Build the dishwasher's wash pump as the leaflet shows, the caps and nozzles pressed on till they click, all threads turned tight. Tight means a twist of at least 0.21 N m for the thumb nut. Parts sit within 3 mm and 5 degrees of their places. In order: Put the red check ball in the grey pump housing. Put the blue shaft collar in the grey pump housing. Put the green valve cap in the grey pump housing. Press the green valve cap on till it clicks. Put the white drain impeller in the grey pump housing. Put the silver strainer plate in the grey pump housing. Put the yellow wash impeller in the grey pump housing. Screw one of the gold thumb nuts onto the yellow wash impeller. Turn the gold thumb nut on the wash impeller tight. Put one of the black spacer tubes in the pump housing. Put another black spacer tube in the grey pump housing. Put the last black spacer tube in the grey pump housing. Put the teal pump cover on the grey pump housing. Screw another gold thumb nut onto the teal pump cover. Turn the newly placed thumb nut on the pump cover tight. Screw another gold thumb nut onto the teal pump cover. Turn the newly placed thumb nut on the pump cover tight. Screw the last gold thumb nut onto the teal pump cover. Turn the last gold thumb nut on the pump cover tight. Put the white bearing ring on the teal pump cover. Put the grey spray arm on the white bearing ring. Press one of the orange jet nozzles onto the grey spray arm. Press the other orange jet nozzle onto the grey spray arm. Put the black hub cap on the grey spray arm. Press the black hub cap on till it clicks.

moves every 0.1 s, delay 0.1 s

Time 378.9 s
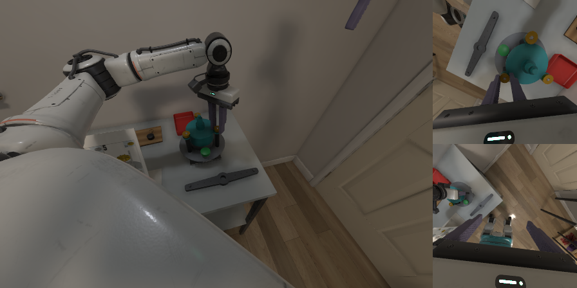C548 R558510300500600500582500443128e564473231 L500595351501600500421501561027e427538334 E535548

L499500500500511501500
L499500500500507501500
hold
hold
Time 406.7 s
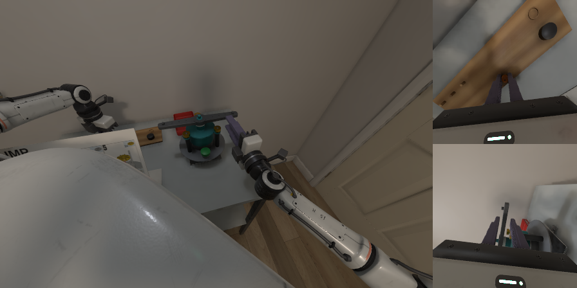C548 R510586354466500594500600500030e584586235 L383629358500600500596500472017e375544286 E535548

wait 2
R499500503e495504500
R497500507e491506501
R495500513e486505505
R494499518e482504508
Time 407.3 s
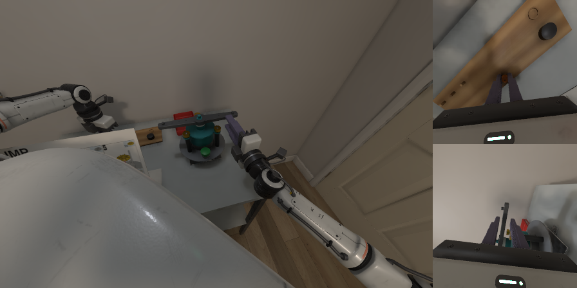C548 R509586355466500594500600500030e582588235 L383629358500600500596500472017e374544286 E535548

R492499520e479504509
R493500519e479504509
R495500514
R497500508
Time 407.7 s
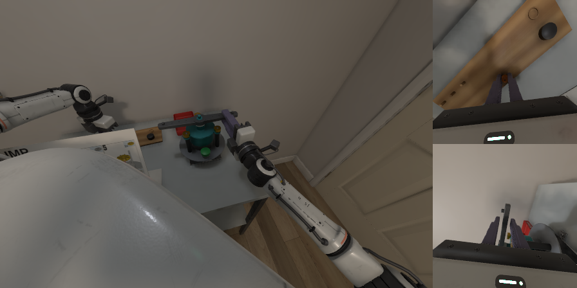C548 R507585363466500594500600500030e573589239 L383629358500600500596500472017e375544286 E535548

R499500504
hold
R500500500
R500500500500500501470
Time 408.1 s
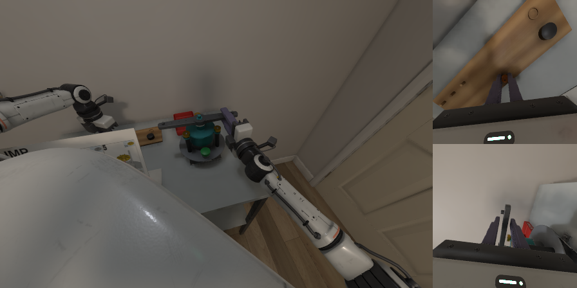C548 R506585366466500594500600500030e571589240 L383629358500600500596500472017e375544286 E535548

hold
R500500500500500500500
hold
hold
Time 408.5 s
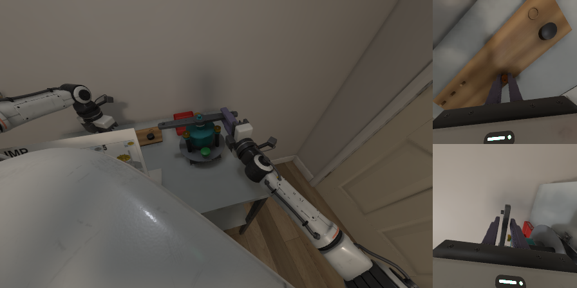C548 R506585366466500594500600500030e571589240 L383629358500600500596500472017e375544286 E535548

hold
hold
hold
L501496499
L504491499
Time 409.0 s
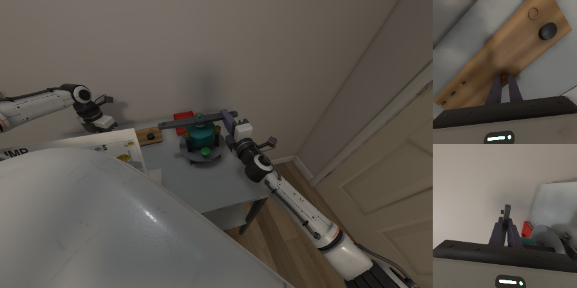C548 R506585366466500594500600500013e571589240 L384628358500600500596500472017e375544285 E535548

L511483498
L518475497
L528467496e499502496
L535461494e501503502
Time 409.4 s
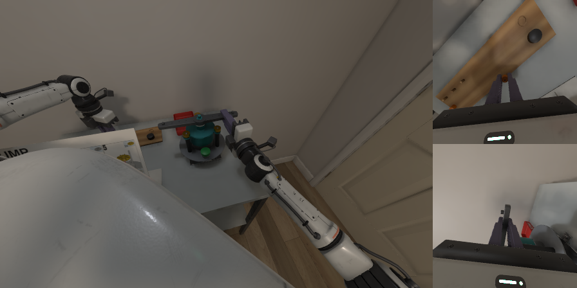C548 R506585366466500594500600500013e571589240 L389620357500600500596500472017e374544284 E535548

L540457494
L543456493
L545457492
L546459492
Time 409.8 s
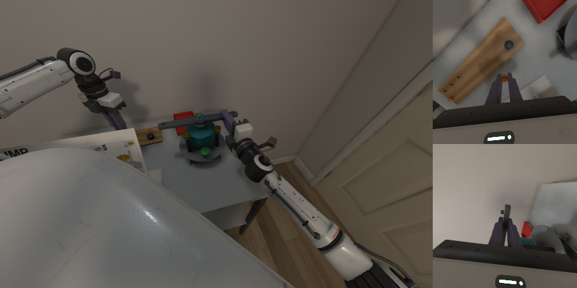C548 R506585366467500594500600500013e571589240 L407601354500600501596500472017e375543286 E535548

L548460493499499500500
L549462493
L550464492
L550468492
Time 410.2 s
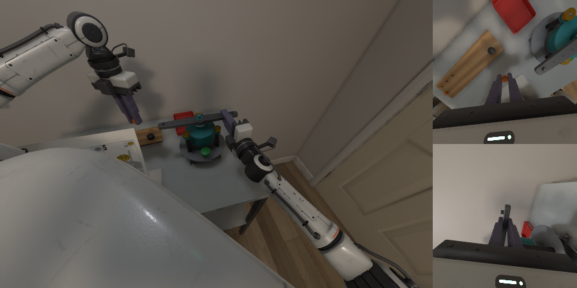C548 R506585366467500594500600500013e571589240 L428584351499600500596501473017e379539296 E535548

L547475492
L542482493
L532490495
L521496497
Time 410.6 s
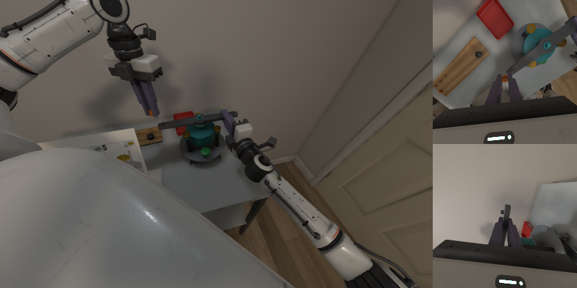C548 R506585366467500594500600500013e571589240 L448573348499600500596501473017e388533309 E535548

L511499498
L505500500
hold
hold
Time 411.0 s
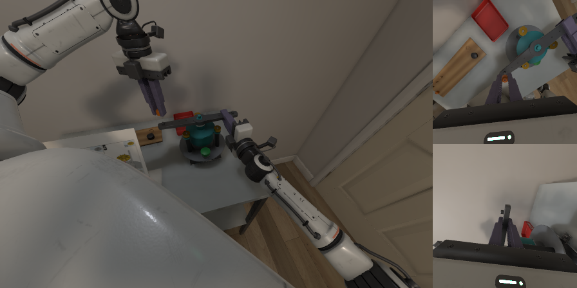C548 R506585366466500594500600500013e571589240 L452573347500600500596500473017e391531312 E535548

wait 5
L500503499
L501507499
L500512500
L500516500
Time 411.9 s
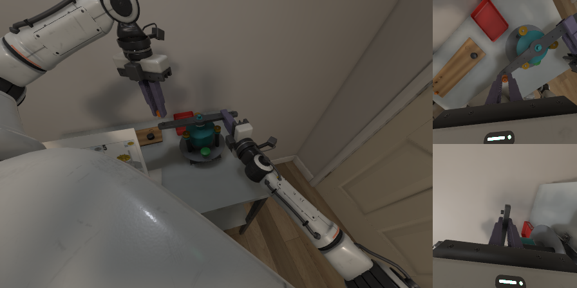C548 R506585366466500594500600500013e571589240 L452574347500600500596500473017e391532312 E535548

L500516500
L500513500
L500509500
R500501500 L500507500
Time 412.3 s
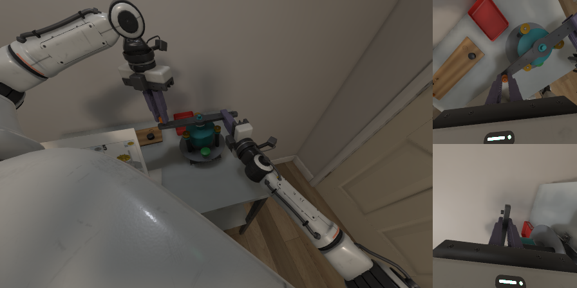C548 R506585366466500594500600500013e571589240 L452581347500600500596500473017e390533311 E535548

R500504500 L500507500500500499500
R500508500e492509494 L500508500
R500512500e490511492 L500510500
R500515500e490511492 L500513500
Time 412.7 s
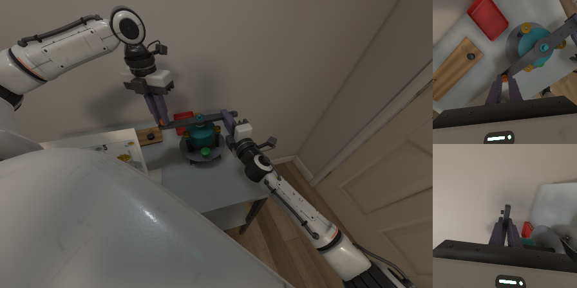C547 R506585366466499594500600501013e570590240 L452583347501600501596500473017e389534311 E535548

R500516500
L500510501
hold
hold
R500512500 L500508501
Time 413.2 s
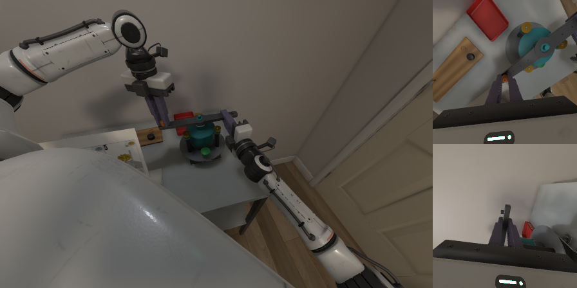C547 R506586367466498594500600502013e567592240 L452584348501600501596500473017e389534311 E535548

R500508500 L500506501
R500505500e500502498 L500503500
R500501500e499502498 L500500500
R500499500e499501499 L500498500
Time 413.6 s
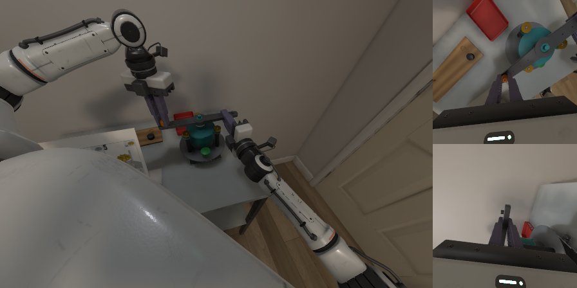C548 R506585366467499594500600501013e568592239 L452584347501600500596499473017e389534310 E535548

R500497500 L500497500
L500497500
hold
hold
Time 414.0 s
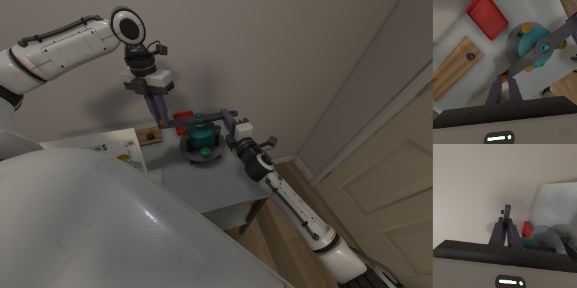C548 R506585366466500594500600500013e568592239 L452583347501600500596499473017e389534310 E535548

hold
R500502500 L500500500500500500511
R500503500
Re496504497
hold
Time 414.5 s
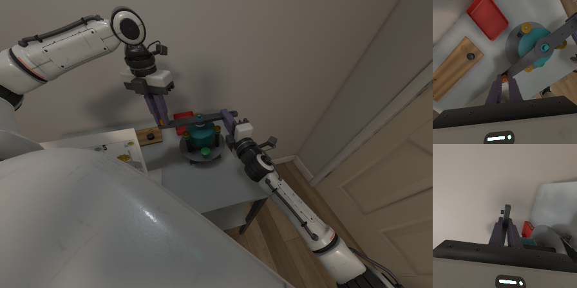C548 R506585366466500594499600500013e568592239 L452583347500600500596500473017e389533310 E535548

hold
hold
L500500500
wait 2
L500496500
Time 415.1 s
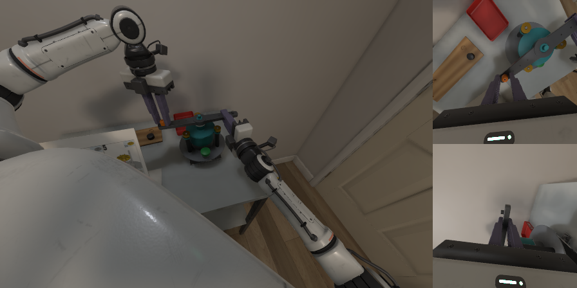C548 R506585366466500594500600500013e567593238 L452583347501600500596499473028e389533310 E535548

L500491500
L497487500500499500500
L492486500
L480490500501498500500
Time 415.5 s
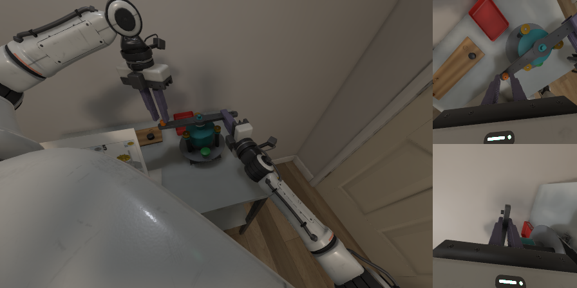C548 R506585366466500594500600500013e567593238 L451579347501600500597499474028e389533310 E535548

L469497500501497500500
L457505500501496500500
Re500500499 L448512501501496500500e478518467
L443516501501495500500e479523463
